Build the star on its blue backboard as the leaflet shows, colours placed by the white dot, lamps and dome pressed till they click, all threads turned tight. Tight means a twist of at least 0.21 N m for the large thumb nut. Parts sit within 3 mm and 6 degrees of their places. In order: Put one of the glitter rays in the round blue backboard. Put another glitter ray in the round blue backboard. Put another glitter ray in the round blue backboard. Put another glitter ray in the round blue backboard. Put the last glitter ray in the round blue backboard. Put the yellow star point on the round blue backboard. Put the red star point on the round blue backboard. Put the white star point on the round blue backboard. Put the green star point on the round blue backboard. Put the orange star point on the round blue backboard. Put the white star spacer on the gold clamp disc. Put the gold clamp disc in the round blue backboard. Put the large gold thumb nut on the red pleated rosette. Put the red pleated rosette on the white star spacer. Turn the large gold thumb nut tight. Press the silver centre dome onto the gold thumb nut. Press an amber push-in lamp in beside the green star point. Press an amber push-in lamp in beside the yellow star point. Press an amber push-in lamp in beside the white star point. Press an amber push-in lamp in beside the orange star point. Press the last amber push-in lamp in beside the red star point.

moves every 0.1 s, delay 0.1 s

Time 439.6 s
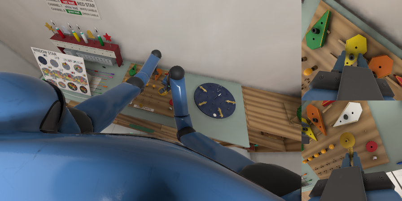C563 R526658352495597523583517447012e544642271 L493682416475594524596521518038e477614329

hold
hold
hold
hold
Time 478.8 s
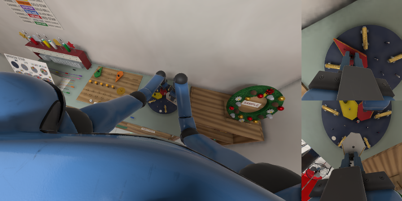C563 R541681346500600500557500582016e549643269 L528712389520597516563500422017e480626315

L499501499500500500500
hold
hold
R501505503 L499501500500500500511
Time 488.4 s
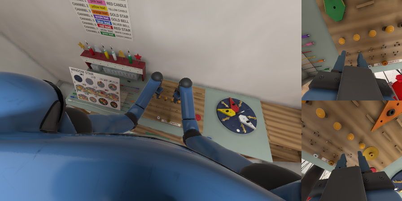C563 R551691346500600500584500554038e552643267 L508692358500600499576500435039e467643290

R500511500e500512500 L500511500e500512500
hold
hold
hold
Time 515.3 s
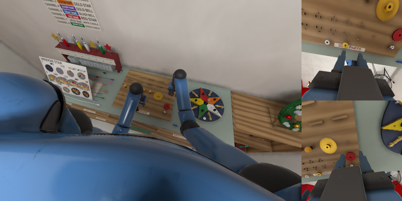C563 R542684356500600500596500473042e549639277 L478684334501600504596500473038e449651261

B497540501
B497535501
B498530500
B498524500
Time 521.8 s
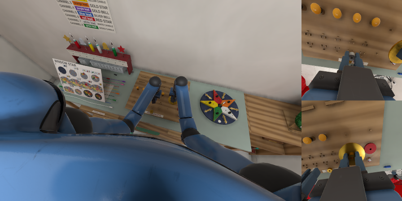C563 R544690347500600500596500473023e550643268 L505690348500600500596500473020e462648282

R500482500e500482500 L500483500e500482500
R500484499e500483500 L500484499e500483500
R500490499e500489500 L500489499e500489500
L500496500
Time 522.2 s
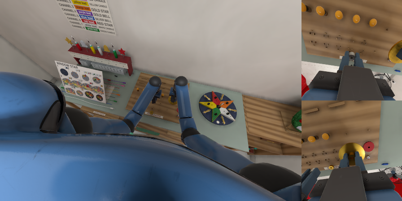C563 R544690347500600500596500473023e550643268 L505690348500600500596500473020e463648282

hold
hold
hold
hold
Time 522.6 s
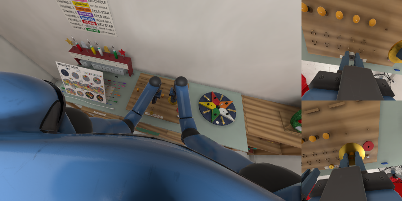C563 R544690347500600500596500473023e550643268 L505690348500600500596500473020e462648282

B500498500
B501492500
B501483500
B502474500
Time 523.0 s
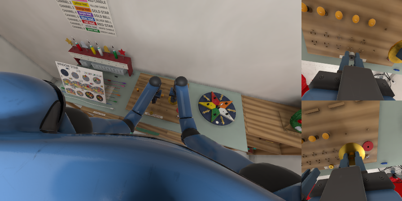C563 R544690347500600500596500473023e551643268 L505690348500600500596500473020e464648282

B503467500
B503459500
B503453500
B504448500
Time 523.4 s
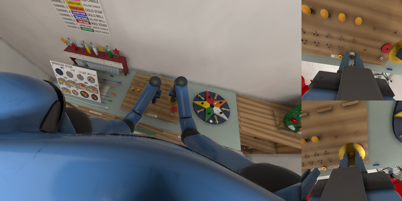C563 R544690347500600500596500473023e550643268 L505690348500600500596500473020e463648282

B505444500
B505440500
L501500500 B505438500
B505437499
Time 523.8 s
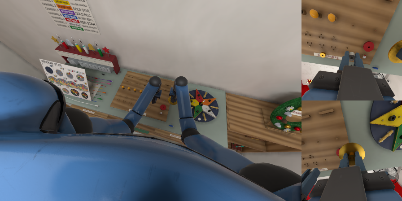C563 R544690347500600500596500473023e550643268 L505690348500600500596500473020e463648282

B505437499
B504439500
B504442500
B504446500
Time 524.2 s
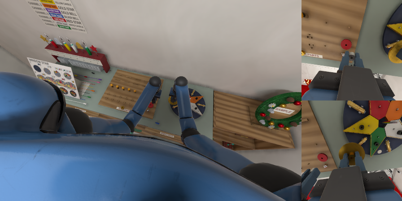C563 R543690347499600500596501473023e549643268 L504690348500600500596500473020e462648282

B504451500
B504457500
B503464500
B502472500
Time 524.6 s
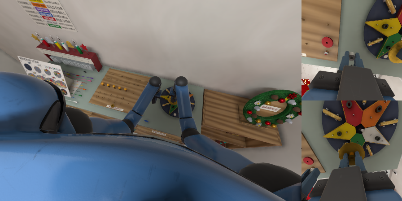C563 R543690347499600500596501473023e549643268 L504690348500600500596500473020e462648282

B501480500
B501488500
hold
hold
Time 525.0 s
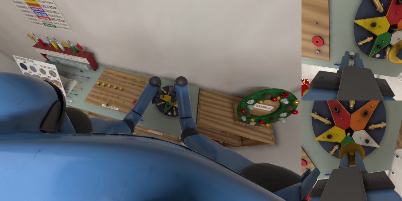C563 R543690347499600500596501473023e549643269 L504690348500600500596500473020e462648282

hold
hold
hold
hold
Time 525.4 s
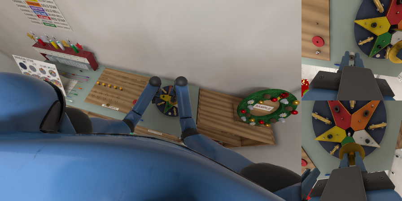C563 R544690347500600500596500473023e551643268 L505690348500600500596500473020e463648281

R503500505 L502499498
R504501513 L502499498500499500500
R506502524 L501500499
R509503531500500499500
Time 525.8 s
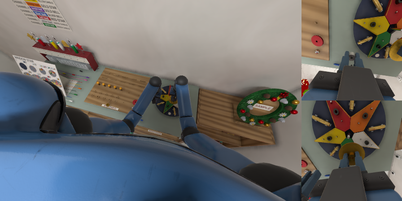C563 R544690350500600500596500473023e550642271 L505690348500600500596500473020e462648282

R508502526
R506501517
R503500508
hold
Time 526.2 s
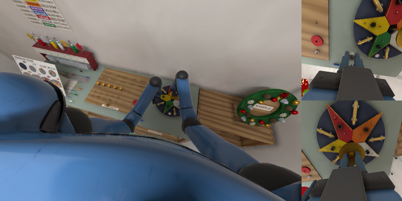C563 R548691360500600499596499473023e551637280 L505690347500600500596500473020e463648281

hold
hold
hold
L500500500
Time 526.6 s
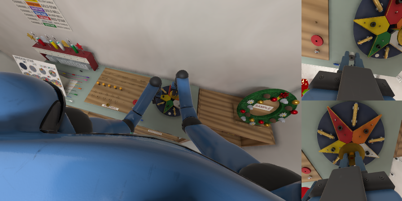C563 R548691361500600500596500473023e551636281 L505690347500600500596500473020e463648282

hold
hold
R500502500
R500505501
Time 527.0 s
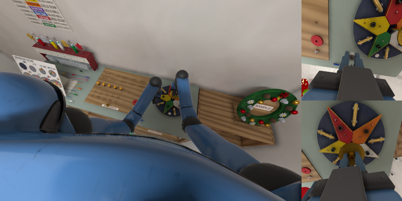C563 R548691361500600500596500473023e551636281 L505690347500600500596500473020e463648281

R500507501500499501500
R500507501
R500507500500500500500
R500506500
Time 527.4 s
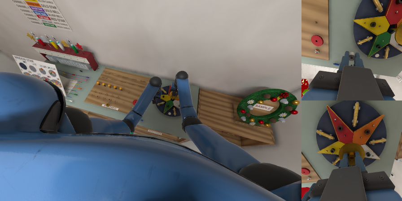C563 R548694361500600500596500474023e551636282 L505690347500600500596500473020e463648281

hold
hold
R500500500
hold
hold
